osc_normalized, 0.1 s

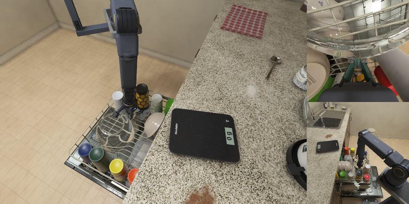R 454 -93 636, 6 -10 -99, -83 -55 0, 0. Camera 913 -121 1414, -54 20 -82, 33 95 1

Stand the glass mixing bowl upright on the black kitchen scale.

[0.001, 0.001, 0.039, -0.046, -0.036, 0.000, 1.00]
